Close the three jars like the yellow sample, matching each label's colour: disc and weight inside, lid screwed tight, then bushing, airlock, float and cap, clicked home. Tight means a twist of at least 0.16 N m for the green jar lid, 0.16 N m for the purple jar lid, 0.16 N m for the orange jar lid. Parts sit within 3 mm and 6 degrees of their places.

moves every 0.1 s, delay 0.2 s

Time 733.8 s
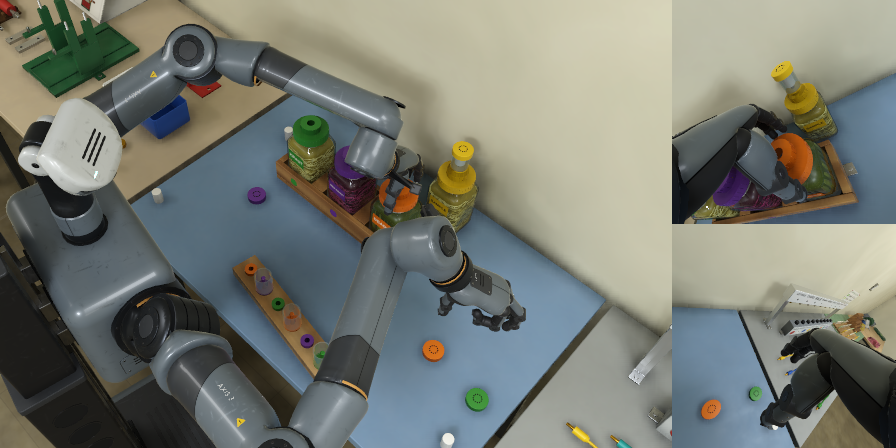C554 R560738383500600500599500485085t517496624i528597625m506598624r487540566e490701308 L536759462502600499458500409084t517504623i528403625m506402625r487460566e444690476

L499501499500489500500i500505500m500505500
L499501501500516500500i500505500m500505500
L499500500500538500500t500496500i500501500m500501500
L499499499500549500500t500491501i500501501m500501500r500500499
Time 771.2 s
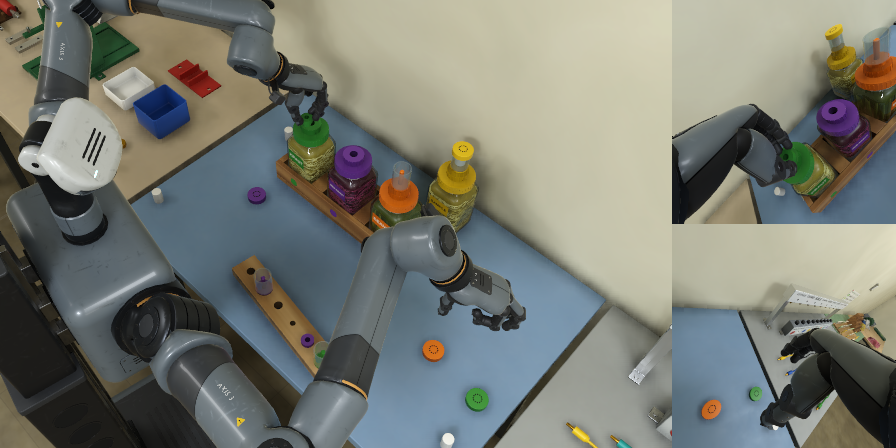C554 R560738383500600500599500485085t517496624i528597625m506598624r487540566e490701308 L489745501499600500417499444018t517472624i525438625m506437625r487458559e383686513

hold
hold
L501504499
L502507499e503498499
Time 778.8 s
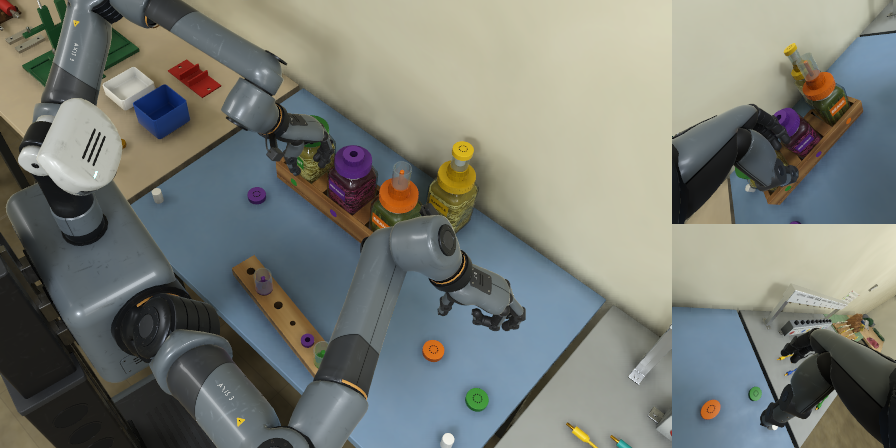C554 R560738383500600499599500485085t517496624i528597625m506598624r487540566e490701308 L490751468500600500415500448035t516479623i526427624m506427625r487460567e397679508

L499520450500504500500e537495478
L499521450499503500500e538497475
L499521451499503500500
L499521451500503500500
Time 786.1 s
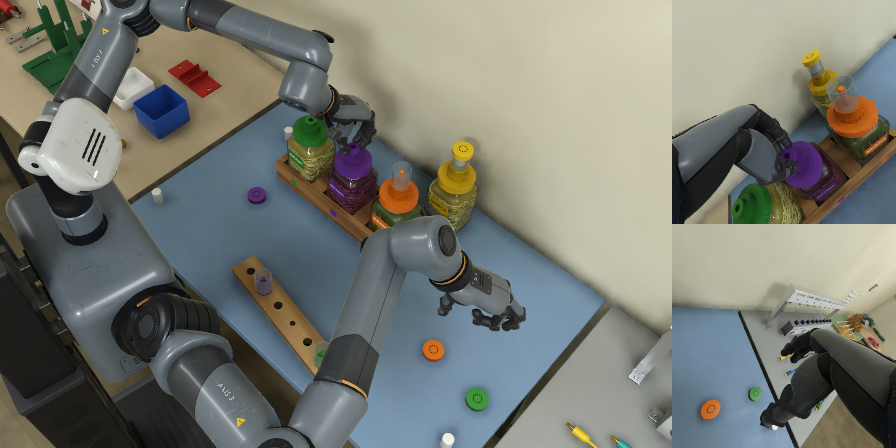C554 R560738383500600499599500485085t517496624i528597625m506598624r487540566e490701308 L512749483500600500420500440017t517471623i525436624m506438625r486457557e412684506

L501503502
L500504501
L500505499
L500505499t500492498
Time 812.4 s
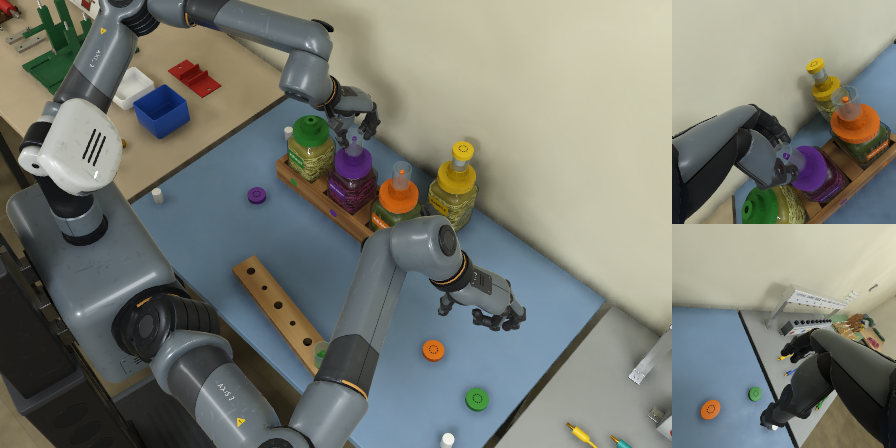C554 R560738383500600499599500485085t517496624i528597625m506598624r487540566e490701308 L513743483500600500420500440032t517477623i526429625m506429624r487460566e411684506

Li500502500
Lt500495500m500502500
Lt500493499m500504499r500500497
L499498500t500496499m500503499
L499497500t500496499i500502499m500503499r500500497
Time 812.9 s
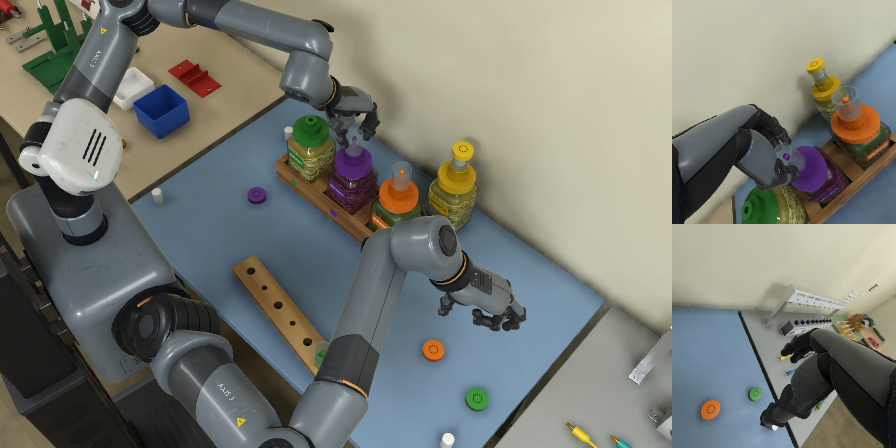C554 R561738383500600499599500485085t517496624i528597625m506598624r487540566e490701308 L513743483500600500420500440031t517478624i526431625m506429625r487460566e411684506

Li500503499m500504499r500500497
Lt500495499
Lt500494499i500504499r500499497
Lt501493499m500505499
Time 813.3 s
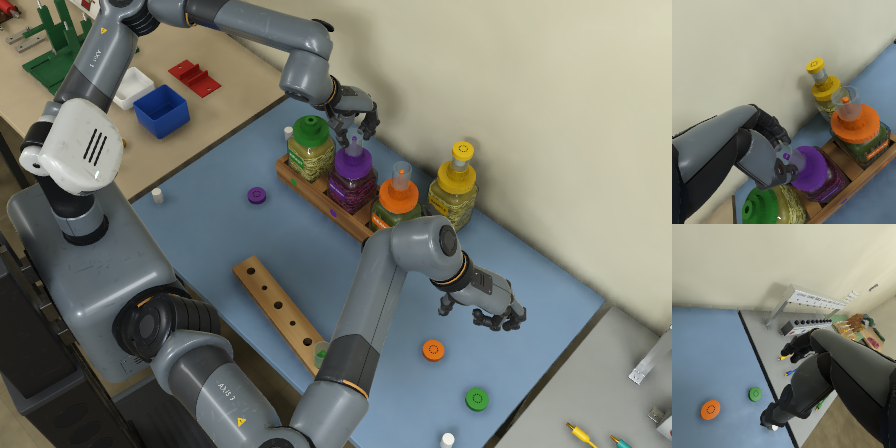C554 R561738383500600499599500485085t517496624i528597625m506598624r487540566e490701308 L513743483500600500420500440030t517477623i526431624m506430625r487460562e411684506

Lt500495499i500503499m500504499
Lt500498500i500501500m500501500r500501501
Lt500501500i500499500m500499500
Lt500502500i500498500m500498500
Lt500502500i500498500m500498500
Lt500503500i500497500m500497500
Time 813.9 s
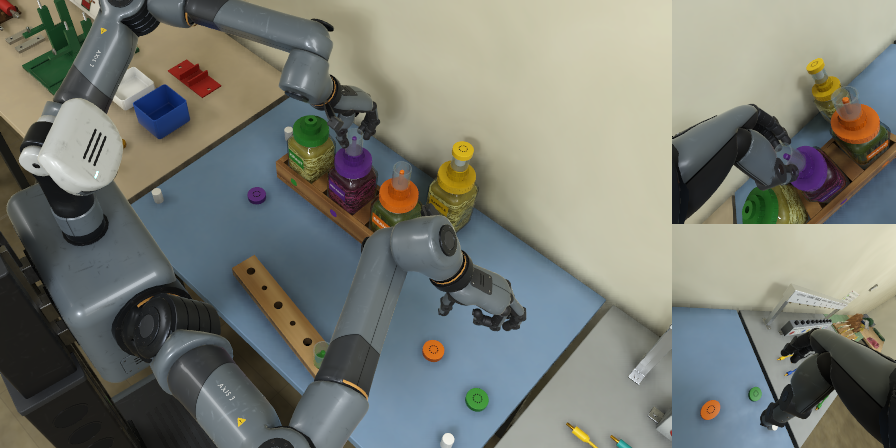C554 R561738383500600499599500485085t517496624i528597625m506598624r487540566e490701308 L513743483500600500420500440031t517478623i526430624m506429625r487460561e411684506

L500498500t500503500i500496500m500496500
L500491500r500500502
L500483499i500498500r500500504e498492496
L498477494500502500500t500503500i500497500m500497499r500500504
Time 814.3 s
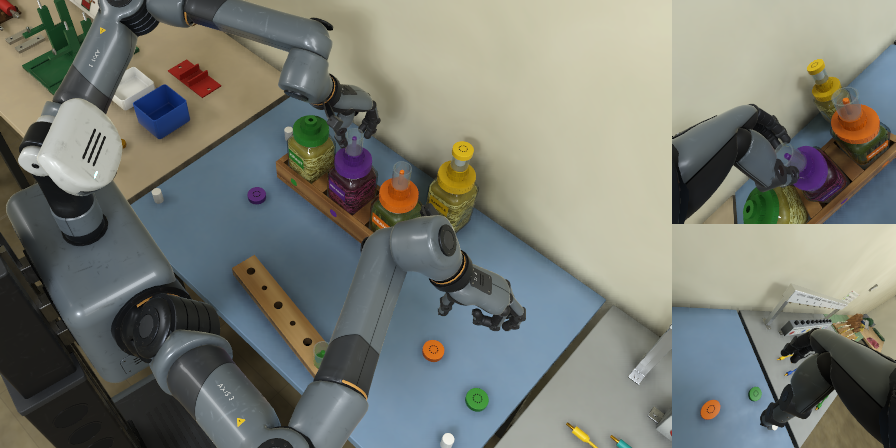C554 R561738383500600499599500485085t517496624i528597625m506598624r487540566e490701308 L513742483500600500420500440038t517481623i526427624m506426625r487460561e411684506

L497477486500505500500t500503500i500497500r500500503
L495485472500506500500
L493495460500506500500r500500501
L492504452500506500500
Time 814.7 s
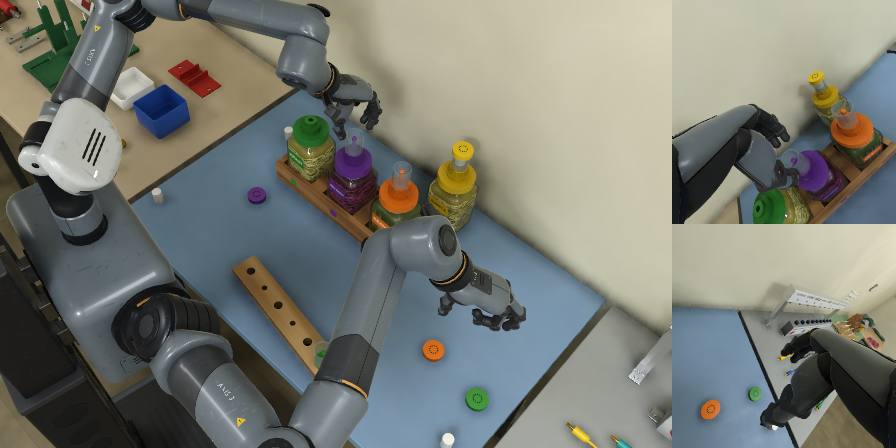C554 R560738383500600499599500485085t517496624i528597625m506598624r487540566e490701308 L512732479500600500417500444045t517484623i526423624m506422624r487460565e410680504

L491510449500507500500
L491515449500507501500
L491517451500506501500
L492519452500506500500e517494482
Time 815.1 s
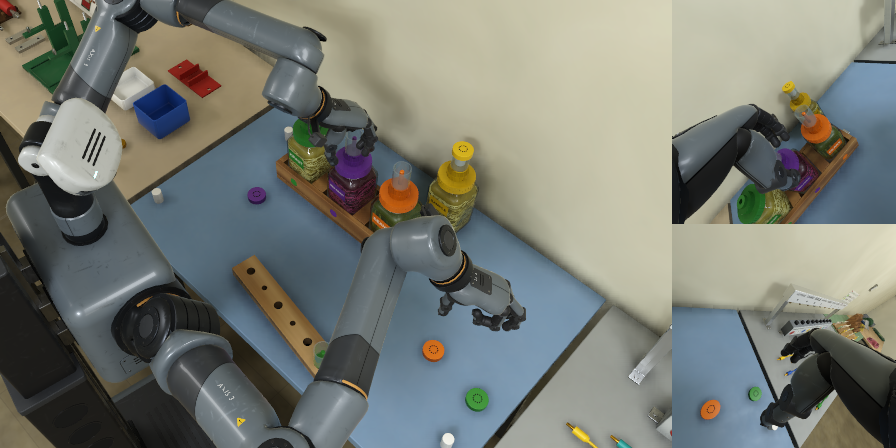C554 R561738383500600499599500485085t517496624i528597625m506598624r487540566e490701308 L509734460501600500413500451046t517484623i526422624m506421624r487460566e413678500

L492521451500507500500
L491522452500507500500
L491523453499506500500
L492524454499506500500
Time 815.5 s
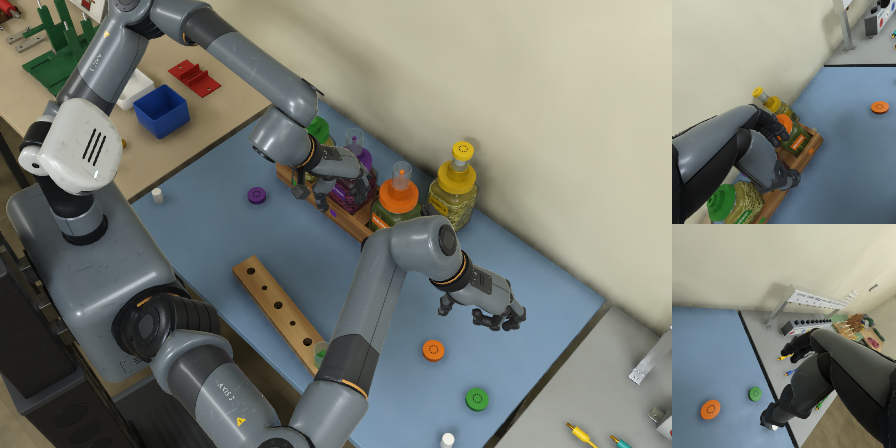C554 R560738383500600499599500485085t517496624i528597625m506598624r487540566e490701308 L505742439500600500408500460046t517484623i526422624m506421624r487460566e421676493

L492525454500507500500
L492526455500507500500
L493528456499506500500
L493529456499506500500
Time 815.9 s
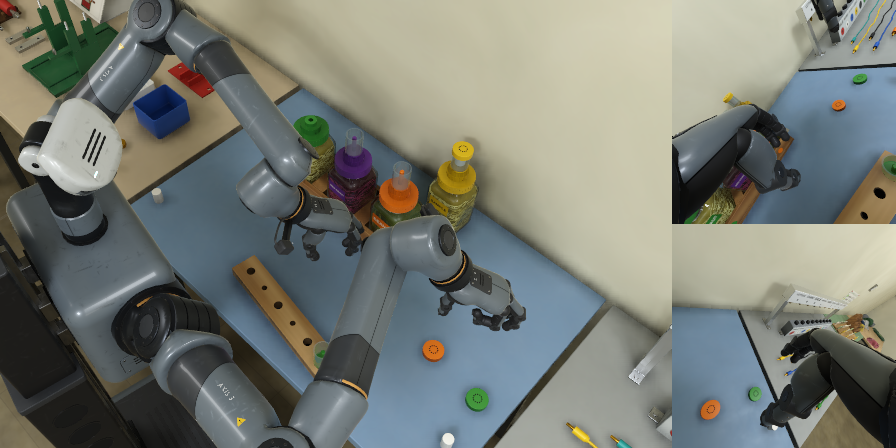C554 R561738383500600499599500485085t517496624i528597625m506598624r487540566e490701308 L502753418500600500405500469046t517484623i526422624m506421624r487460566e432677483

L493529457500506499500
L493529460500506499500
L493529464499506500500
L495523472499507500500
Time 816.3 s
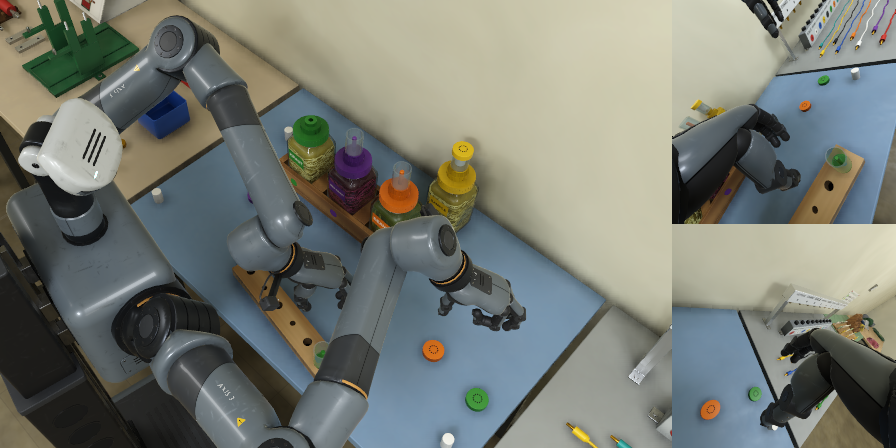C554 R561738383500600499599500485085t517496624i528597625m506598624r487540566e490701308 L499766399500600500402500478046t517484623i526422624m506421624r487460566e442681469

L497516481500506500500e506506484
L498508491500504500500
hold
L499500501
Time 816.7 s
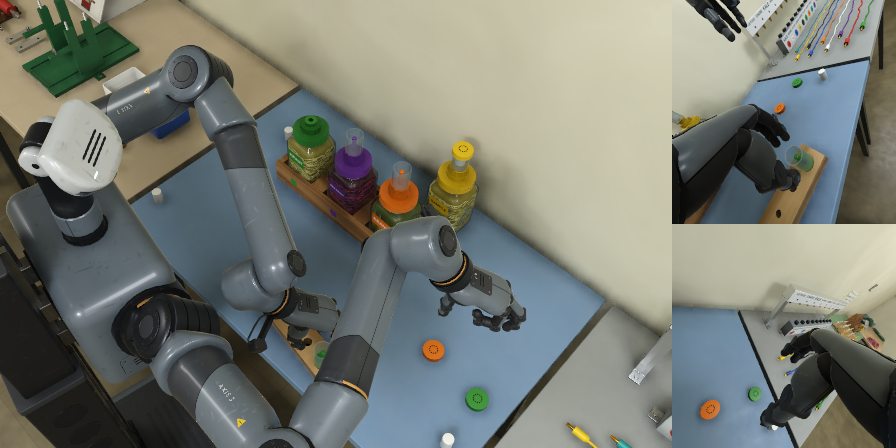C554 R561738383500600499599500485085t517496624i528597625m506598624r487540566e490701308 L497776386500600500401500488046t517484623i526422624m506421624r487460566e447685458

hold
L501501501t500498500i500502500m500502500
L504507501t500495500
L507514502t501486498i500506499m500506499r500499498e506512501
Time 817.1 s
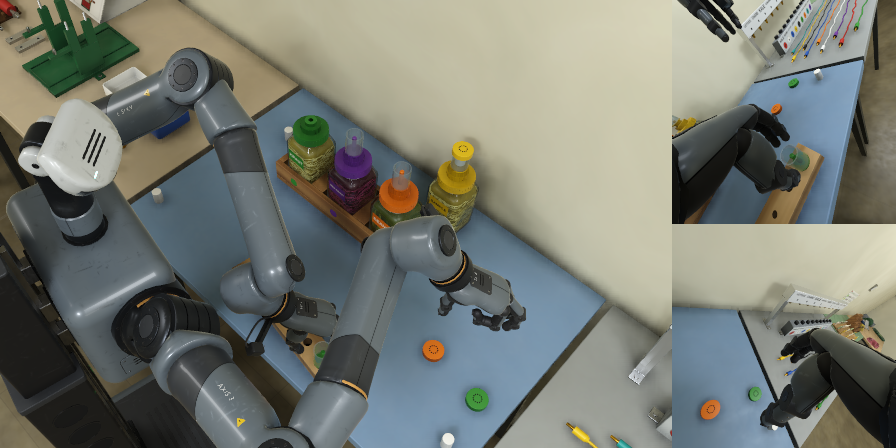C554 R561738383500600499599500485085t517496624i528597625m506598624r487540566e490701308 L496777385500600500401500489046t517484623i526422624m506421624r487460566e447685458

L506515502t500496500i500504500m500504500r500500501e507514502
L503514502t500498501i500504501m500504501r500500501
L501509501t500504501i500503501m500504501
L500504500i500504500m500505500
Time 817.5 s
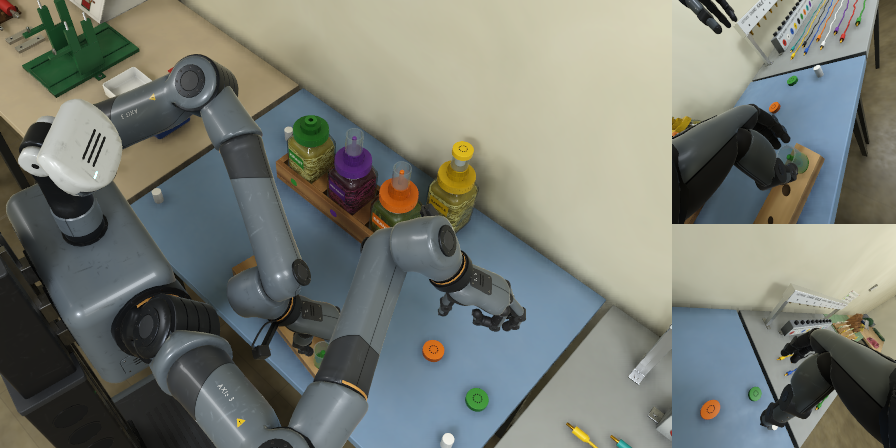C554 R561738383500600500599500485085t517496624i528597625m506598624r487540566e490701308 L498781386499600500401499489032t517475623i526427624m506426624r487460565e449690458

L500501500t500502500i499506500m500506500
L500501500500499500500i499506500m500505500
L499500500t500495499i500502499m500502499
L499500500500500500500t502477494i499508497m500508496r500500498
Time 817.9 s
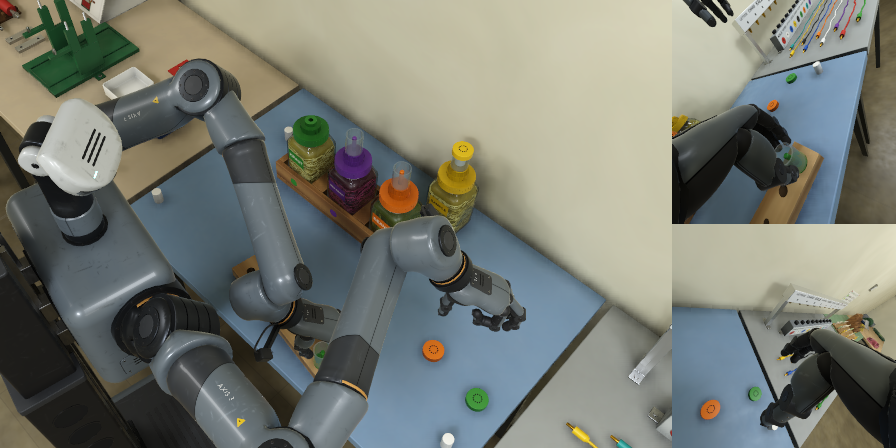C554 R560738383500600499599500485085t517496624i528597625m506598624r487540566e490701308 L499784386500600500401500489031t517479624i526431625m506431625r487460567e450691458

Lt504461486i499516494m500515493r500500497
L500497500t505456481i498522492m500520491r500500497
L500490500r500500497
L500483501i498523492m500522490r500500497
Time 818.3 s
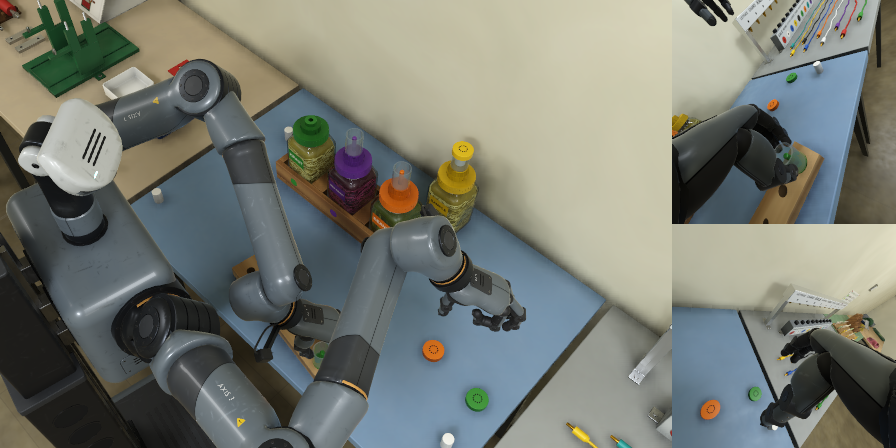C554 R561738383500600499599500485085t517496624i528597625m506598624r487540566e490701308 L499784386500600500401500488027t517476623i525433624m506433624r487460565e450691458

L499479503500499500500t506458481r500500497
L499479505500498500500r500500497
L499487504
Lr500499497
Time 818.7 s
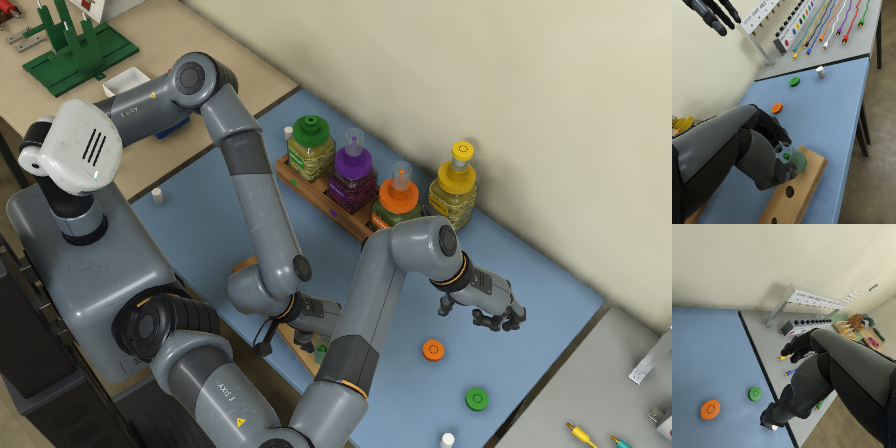C554 R561738383500600500599500485085t517496624i528597625m506598624r487540566e490701308 L499776387500600500401500487026t516476623i525433624m506433624r487460561e447687460

hold
L500500500
L500499501t507458481r500499499
L499496509500498500500
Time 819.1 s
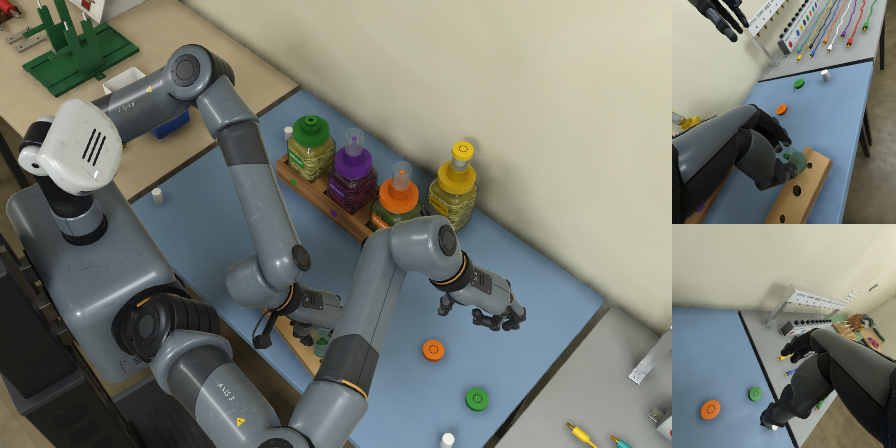C554 R561738383500600499599500485085t517496624i528597625m506598624r487540566e490701308 L499774388500600500401500487026t516476623i525433624m506433624r487459558e447686461

L498493519500495500500
L498488532500494500500
L497484541500495500500
L496481546500495500500
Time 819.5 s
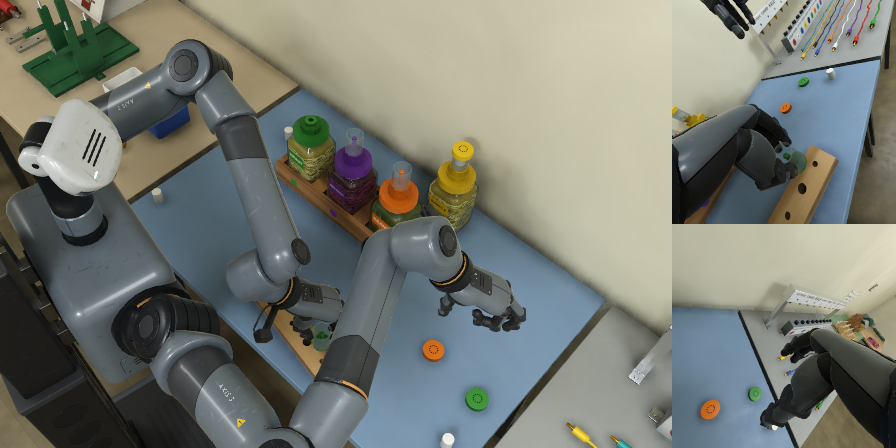C554 R561738383500600500599500485085t517496624i528597625m506598624r487540566e490701308 L498772393500600500402500482026t516476623i525433624m506433624r487458557e444684467

L496479548500494500500
L497478548500494500500
L497477548501495500500
L496477548501495501500
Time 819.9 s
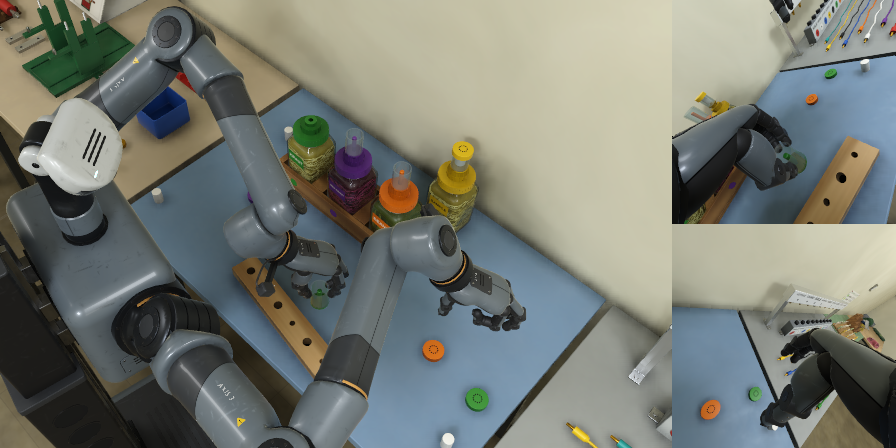C554 R561738383500600500599500485085t517496624i528597625m506598624r487540566e490701308 L497765411500600499403500475026t516476623i525433624m506433624r487458557e436680479

L496477547500494501500
L496477547500494500500e465496526
L497477548501495500500e464497523
L497478548501495500500e465500521
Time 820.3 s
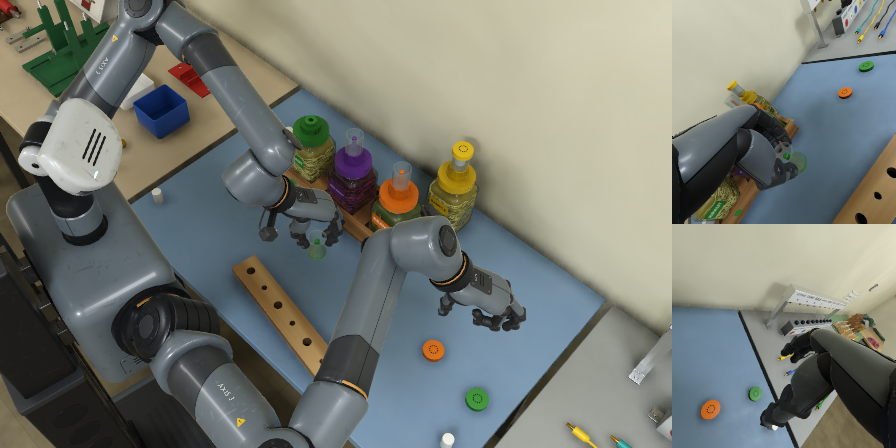C554 R561738383500600500599500485085t517496624i528597625m506598624r487540566e490701308 L495755432500600499406500467026t516476623i525433624m506433624r487458557e422678494

L496478548500494500500e466503519
L496479548500494500500e467504517
L497481549500495501500e469506514
L497483550501495501500
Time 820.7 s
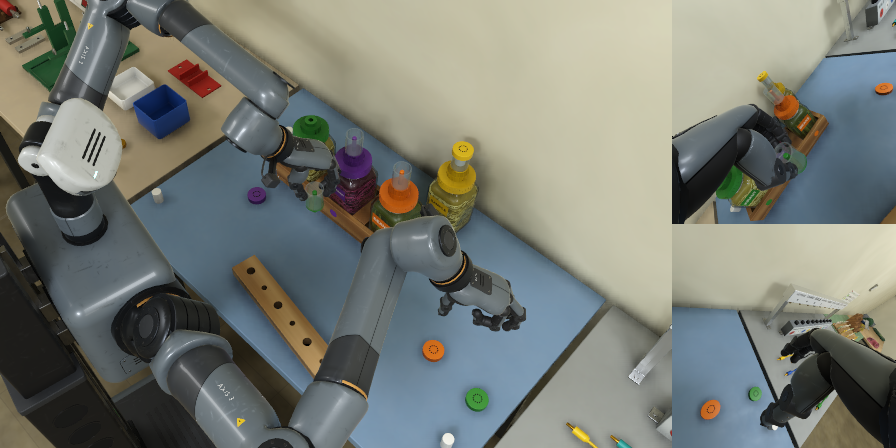C554 R561738383500600500599500485085t517496624i528597625m506598624r487540566e490701308 L493744456501600499409500458026t516476623i525433624m506433624r487458557e402678506

L496485551501494500500
L496487551500494500500
L497489551500494500500
L497493550500494500500
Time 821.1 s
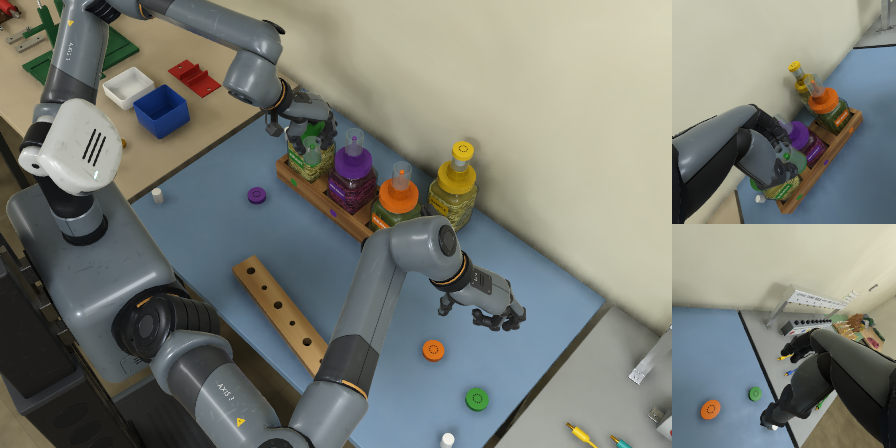C554 R561738383500600500599500485085t517496624i528597625m506598624r487540566e490701308 L492737475500600500412500452026t516476623i525433624m506433624r487458557e393681510

L497496547500495500500
L497499537501495500500e489503502
L498500525501495500500
L499500512
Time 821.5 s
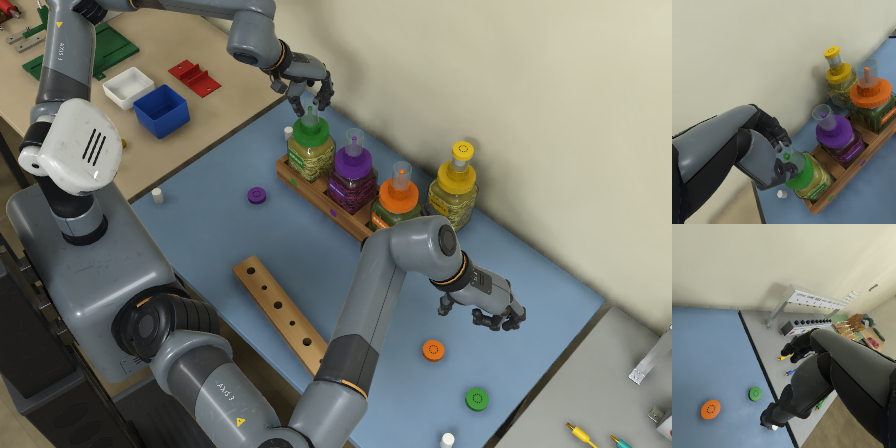C554 R560738383500600500599500485085t517496624i528597625m506598624r487540566e490701308 L490734497500600499417499445026t516476623i525433624m506433624r487458557e384685513

L500500503500498500500
hold
hold
L501502501
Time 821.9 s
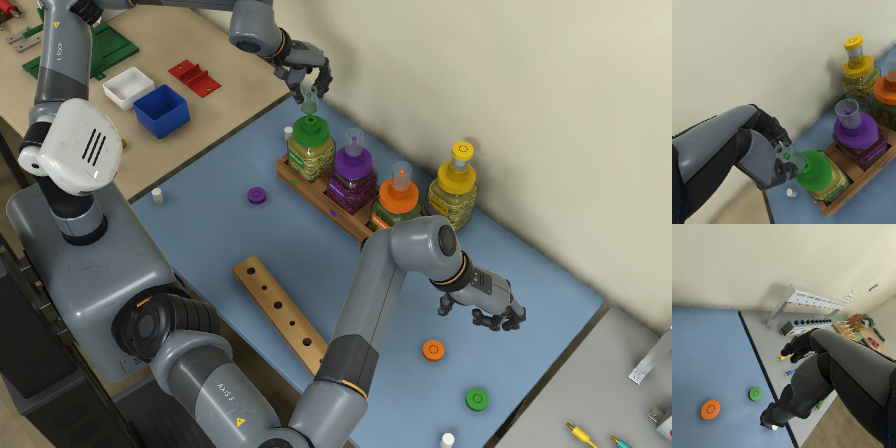C554 R560738383500600499599500485085t517496624i528597625m506598624r487540566e490701308 L490734504500600500420500441026t516476623i525433624m506433624r487458557e383686513

L501504502499500499500
L501506502
L500508501
L500509501
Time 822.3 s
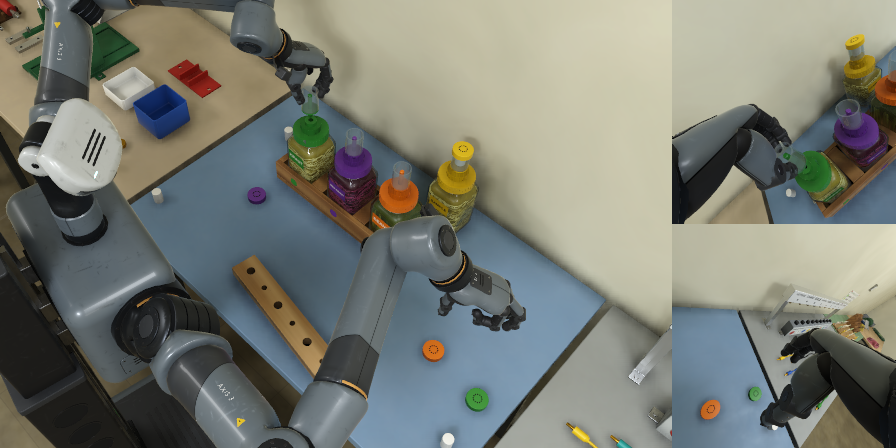C554 R560738383500600499599500485085t517496624i528597625m506598624r487540566e490701308 L490735504501600499420500440026t516476623i525433624m506433624r487458557e383686513

L500509500t507457480i498523491r500499500
L500507500
L500505500
hold
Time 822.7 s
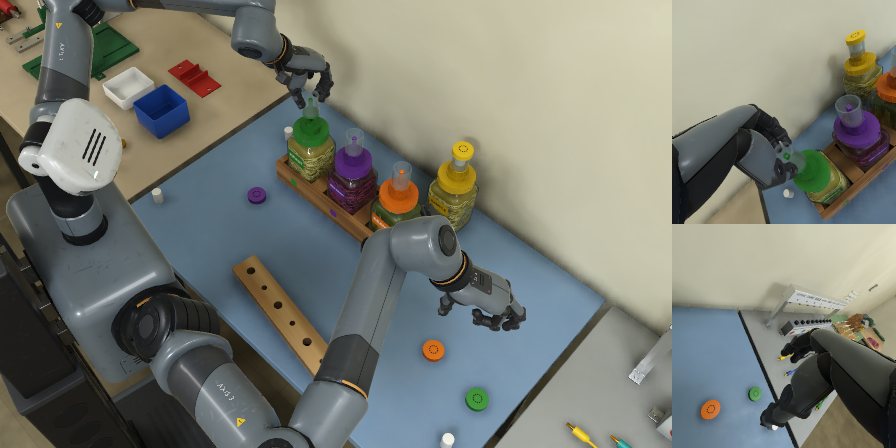C554 R561738383500600499599500485085t517496624i528597625m506598624r487540566e490701308 L490739505501600499420500440026t517475623i525433624m506433624r487458557e383687514

hold
hold
L500505500
L500511500
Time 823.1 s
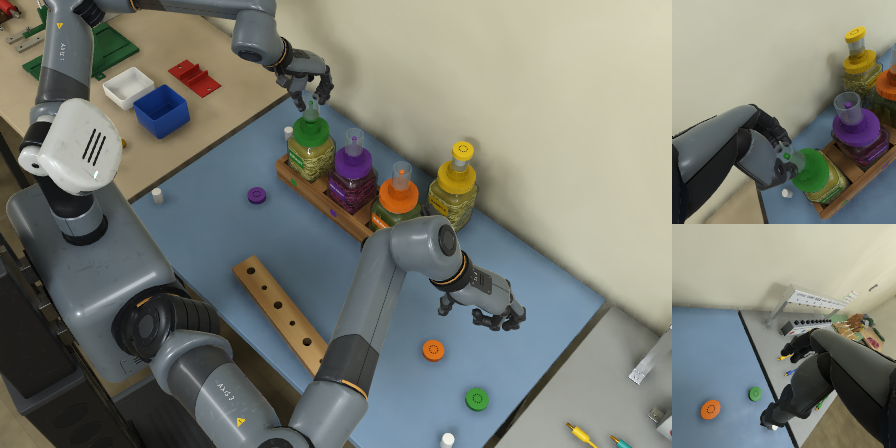C554 R560738383500600499599500485085t517496624i528597625m506598624r487540566e490701308 L490740505501600499420500440026t517475623i525433624m506433624r486457557e383687514

L500515500
L500517500
L500520500
L500525501t505457480i498522492m500521491
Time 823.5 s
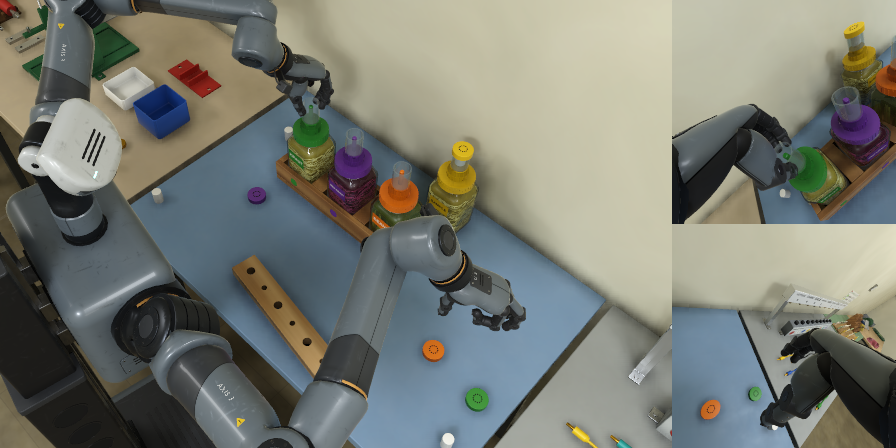C554 R560738383500600500599500485085t517496624i528597625m506598624r487540566e490701308 L491743505502600499420501440026t517476623i525433624m506433624r486457557e383688514

L500525501
L500522501
L500516501
L500509501
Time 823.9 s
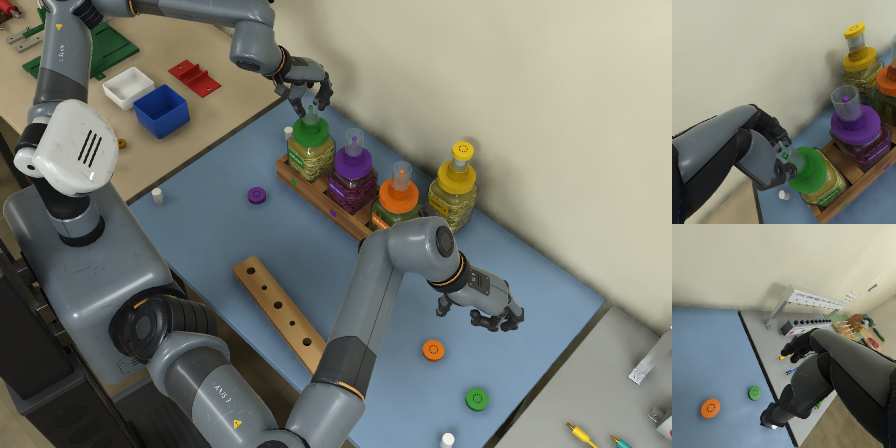C554 R560738383500600500599500486085t517496624i528597625m506598624r487540566e490701308 L490744505503600500420503440026t515476623i525433624m506433623r486457557e383689515

L500506501
L500505500
hold
L500505500
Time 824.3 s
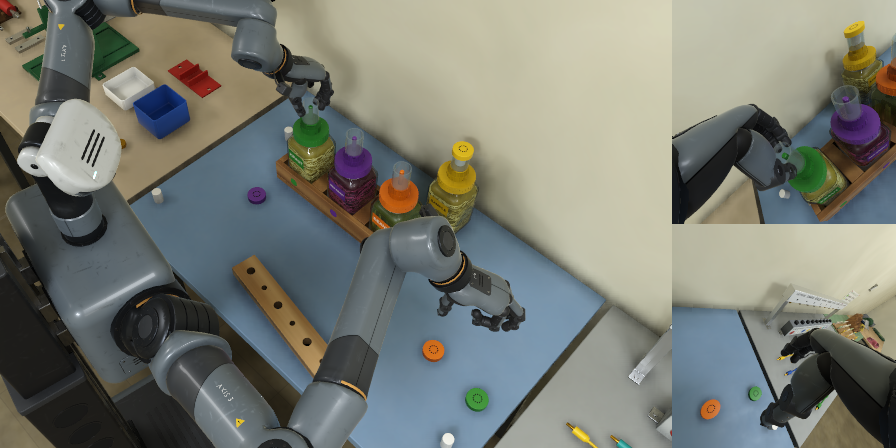C554 R560738383500600500599500485085t517496624i528597625m506598624r487540566e490701308 L491744505502600499420501440026t515476623i525433624m506433623r486457557e383689515

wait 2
L500500500
L500496500t505466488i499517495m500516494e499496498
L500496500t501488497i500506498m500506498
Lt500501500i500499500m500500499
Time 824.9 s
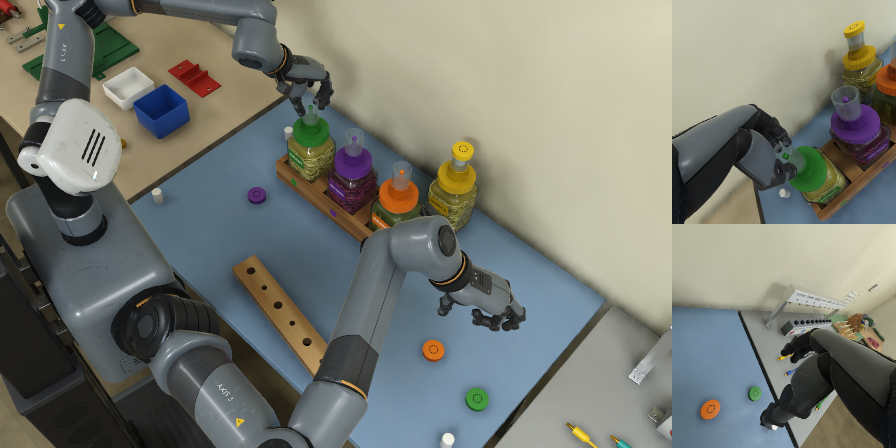C554 R561738383500600499599500485085t517496624i528597625m506598624r487540566e490701308 L491743505501600499420500440026t515476623i525433624m506433624r486457557e383688514

Lm500499500
Lt500501500i500499500m500498500
Lt500501500i500498500m500498500
Lt500505499i501494500m500495500r500501501
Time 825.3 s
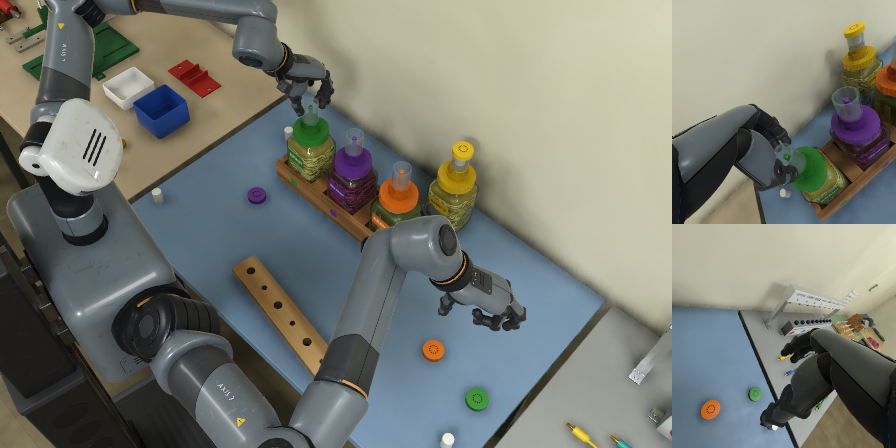C554 R561738383500600499599500485085t517496624i528597625m506598624r487540566e490701308 L491743505501600499420500440031t515479623i525431624m506431624r486457557e383688514

Lt501506500i501492500m500493500r500501505
Lt501504500i500495500r500502506
L500498500t501501500m500498500r500502506
L500490500t501499500r500501505
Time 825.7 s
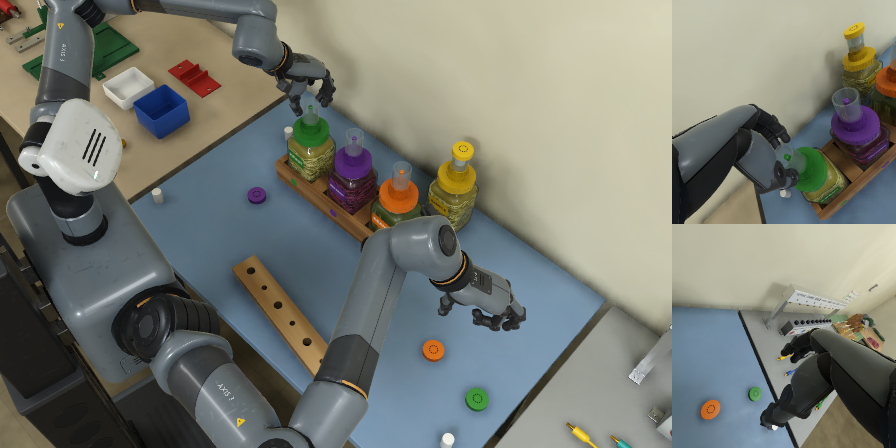C554 R560738383500600499599500485085t517496624i528597625m506598624r487540566e490701308 L491742505501600499420500440042t516484623i526425624m506425624r487458560e383688514

L499482501t501496500i500502500m500502500r500500504
L496479506t501495500i500504500m500504500
L491482513i500504500
L486495525t500496500i500504500m500504500
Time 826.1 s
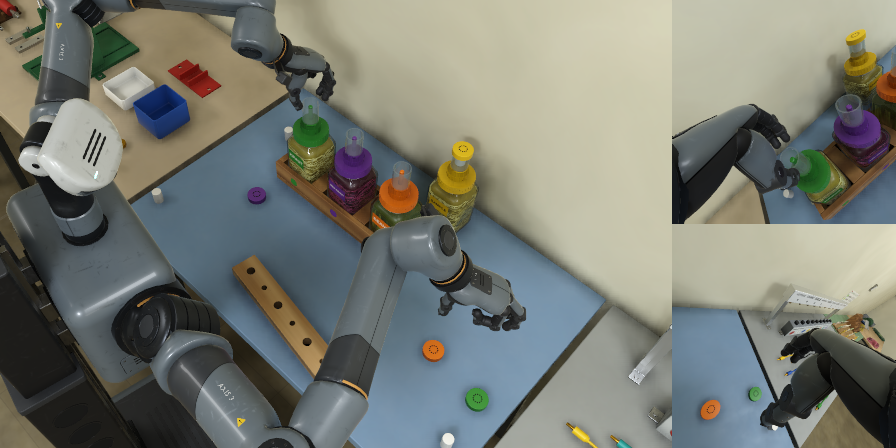C554 R561738383500600499599500485085t517496624i528597625m506598624r487540566e490701308 L490737505501600499420500440040t517482623i526425624m506425624r487460566e383687514

L481510534t500497500i500501500m500501500
L480527535t501483496i499508498m500507498r500500498
L482539532t500501500i500500501m500500501r500501500
L485547527t501489498i499507499m500506499r500500499e485511502
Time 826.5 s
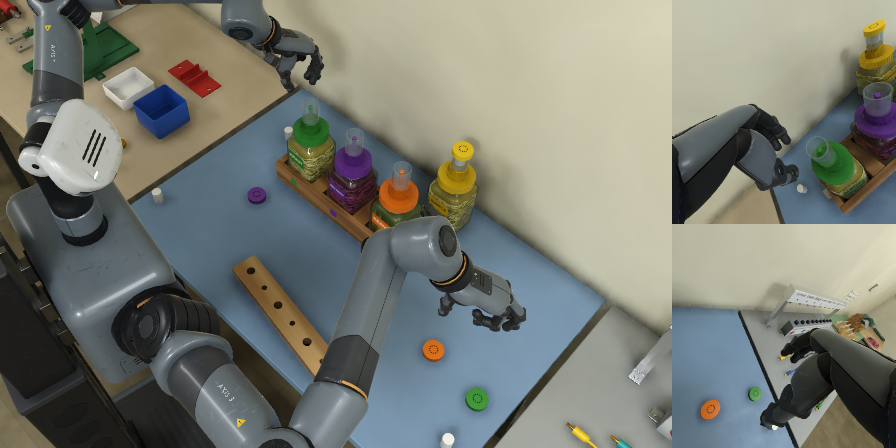C554 R560738383500600500599500485085t517496624i528597625m506598624r487540566e490701308 L484737517501600499420500440031t517477623i526429624m506429624r487459567e375689514

L487550522501500501500t499507502i500497501m500498501r500500501
L490552518
L491553516
L492552513
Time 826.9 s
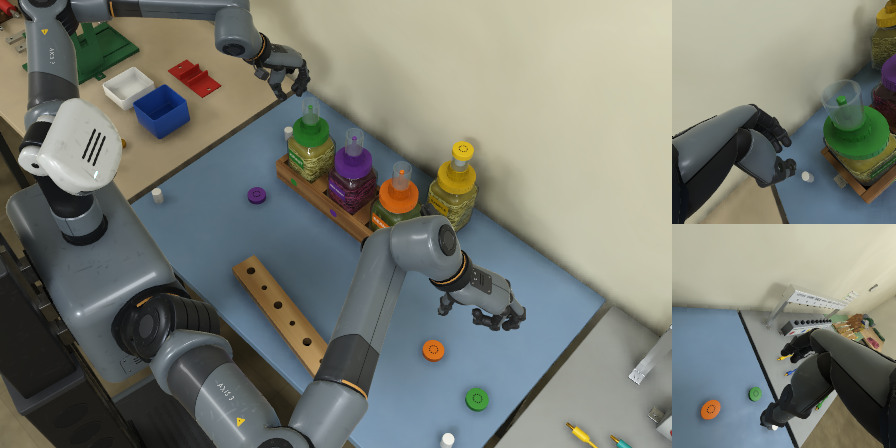C554 R560738383500600500599500485085t517496624i528597625m506598624r487540566e490701308 L477761529500600499420500440026t517474623i526431625m506431624r487460566e369696516

L494549511
L496539508
L497527505
L498514502
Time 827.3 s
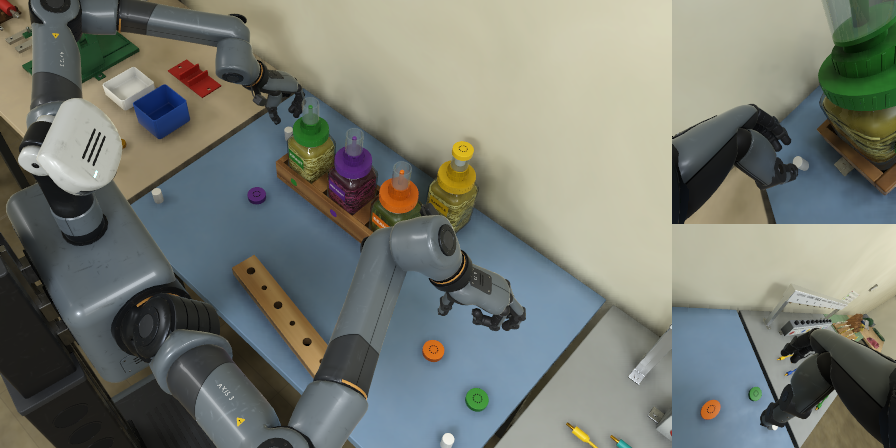C554 R560738383500600499599500485085t517496624i528597625m506598624r487540566e490701308 L474780534500600499420499440030t516476623i526430625m506430624r487460567e370701518

hold
hold
hold
hold
L503508502t500498500i500502500m500502500e507499501
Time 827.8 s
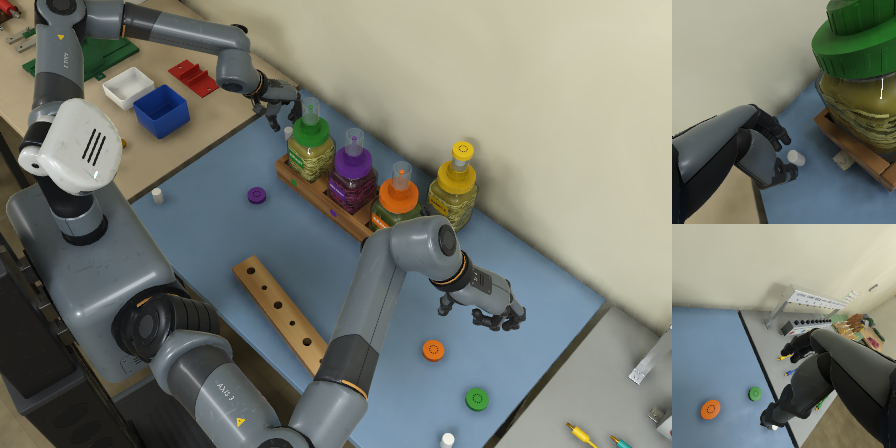C554 R560738383500600499599500485085t517496624i528597625m506598624r487540566e490701308 L473785534500600499420500440030t516476623i526430625m506430624r487460567e371703519

L505515504t501496500m500501500
L505516503t501492498i500504499m500503499r500500498
L503514501t500496500i500505500m500504500r500500501
L500509501t500498500i500505500r500500501
